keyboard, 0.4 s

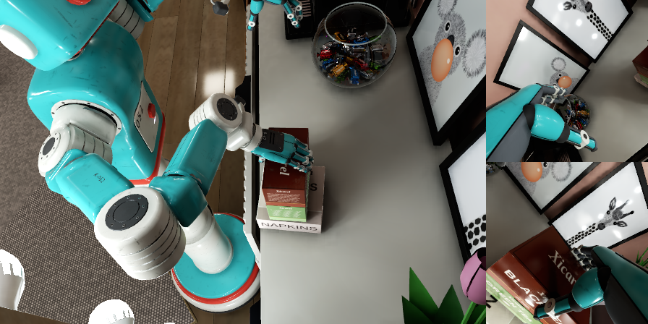R -23 594 336, 10 99 -1, 99 -10 -11, 63, tips 11 -12 79, 14 71 80, 3 68 83, -8 69 80, -18 67 69. L -25 464 520, 0 100 0, -100 0 4, 63, tips 10 8 81, 14 -69 82, 3 -70 83, -8 -70 80, -19 -69 68. Camera 775, -14 86 49, 99 16 0

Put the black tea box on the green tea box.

R> a1 f3 x6
